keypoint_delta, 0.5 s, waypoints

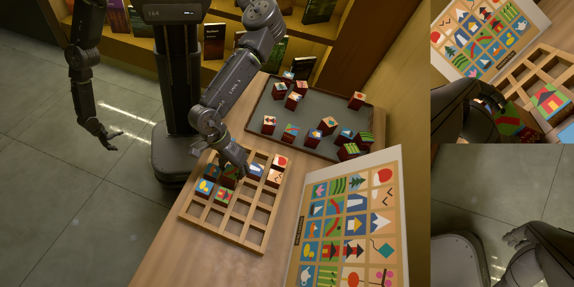R -446 1059 765, 63 61 48, -40 78 -48, 81, tips 13 -10 103, 18 89 104, 3 90 105, -11 90 102, -24 88 86. L 79 656 371, 0 100 0, -92 0 40, 39, tips 13 -12 105, 20 -64 105, 5 -64 106, -8 -36 47, -18 -35 43. Base. Camera 1608, 4 81 59, 100 -4 0

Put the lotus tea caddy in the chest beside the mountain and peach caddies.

R500500500t500500500i500500500r500500500 L502500500514499494486499506t502482497i499508499m500509498r500501500l500500500 B500500500
